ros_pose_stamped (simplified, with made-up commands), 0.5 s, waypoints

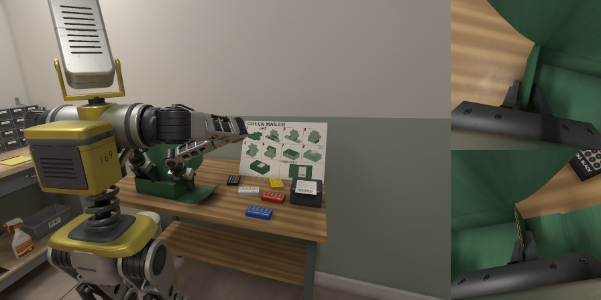R 414 -91 25, 52 -9 -85, -18 -98 0, 2. L 446 131 29, 40 -9 -91, -21 -98 1, 27. Base. Camera -550 -502 519, 93 22 -30, 22 -98 -5
right_pose: {position: {x: 0.4135, y: -0.0911, z: 0.0247}, orientation: {x: 0.958, y: -0.085, z: 0.272, w: 0.024}}
right_gripper: {position: 0.0022}
left_pose: {position: {x: 0.4463, y: 0.1308, z: 0.0290}, orientation: {x: 0.972, y: -0.105, z: 0.208, w: 0.025}}
left_gripper: {position: 0.0273}
base: {forward: 0.0000, left: 0.0000, turn_left: 0.000}

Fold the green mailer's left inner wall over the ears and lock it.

right_pose: {position: {x: 0.4142, y: -0.0923, z: 0.0227}, orientation: {x: 0.958, y: -0.086, z: 0.273, w: 0.027}}
right_gripper: {position: 0.0000}
left_pose: {position: {x: 0.4467, y: 0.1327, z: 0.0282}, orientation: {x: 0.973, y: -0.106, z: 0.206, w: 0.024}}
left_gripper: {position: 0.0068}
